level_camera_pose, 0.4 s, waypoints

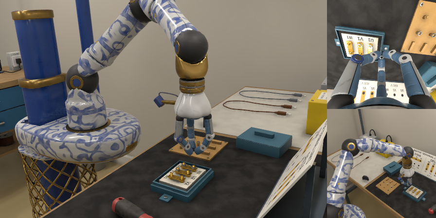R 57 335 709, -1 100 0, 83 0 55, 6, tips 0 -11 146, 10 6 146, -10 6 145. Base. Camera 402, -2 31 95, 100 5 0
R514584427499600500583500555006t500500500i500500500m500500500 B500500500

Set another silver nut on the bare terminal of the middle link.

R510586412499600500529501596000t500503499i496498498m503498498
